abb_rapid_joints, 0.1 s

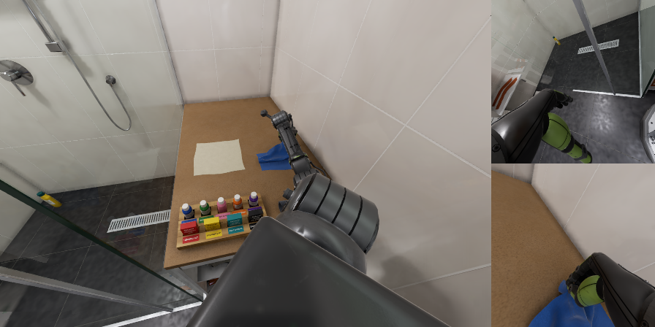R joints 8 45 37 73 -1 -80 58, 314 -766 881, 10 -9 -99, -15 -99 7, 0, tips 16 45 120, 21 51 126, 4 45 124, -13 47 121, -27 49 109. L joints -30 42 -3 120 22 -58 26, 280 320 724, -17 1 -99, -99 0 17, 96, tips 15 12 123, 21 -106 124, 4 -106 125, -13 -107 122, -28 -104 102. Torso joints 445. Base. Head -55 45. Camera 66 -68 1416, 41 -58 -71, -82 -57 0
T_ROB_R: MoveAbsJ [7.6,45.3,37.1,73.2,-1.1,-80.3,58.1], vmax, fine, tool0;
T_ROB_R: g_MoveTo 0.0;
T_ROB_R: Set_thumb [16.2,45.0,120.4];
T_ROB_R: Set_index [20.7,51.2,125.6];
T_ROB_R: Set_middle [3.5,44.5,124.2];
T_ROB_R: Set_ring [-12.6,47.2,121.2];
T_ROB_R: Set_little [-27.4,49.1,109.4];
T_ROB_L: MoveAbsJ [-30.0,42.1,-2.6,120.4,22.4,-57.8,25.8], vmax, fine, tool0;
T_ROB_L: g_MoveTo 96.0;
T_ROB_L: Set_thumb [15.0,12.0,123.1];
T_ROB_L: Set_index [21.1,-105.7,124.2];
T_ROB_L: Set_middle [4.0,-106.2,125.3];
T_ROB_L: Set_ring [-12.6,-106.9,121.5];
T_ROB_L: Set_little [-28.2,-104.4,102.2];
Set_torso [444.6];
Set_base [0.0,0.0,0.0];
Set_head [-54.9,45.0];

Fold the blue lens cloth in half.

T_ROB_R: MoveAbsJ [7.1,45.0,37.8,74.1,-1.0,-80.6,58.2], vmax, fine, tool0;
T_ROB_R: Set_thumb [19.2,66.0,110.4];
T_ROB_R: Set_index [19.3,32.0,116.4];
T_ROB_R: Set_middle [5.0,37.8,120.2];
T_ROB_R: Set_ring [-12.6,47.1,121.2];
T_ROB_R: Set_little [-27.3,49.0,109.4];
Set_base [0.0,0.1,0.0];
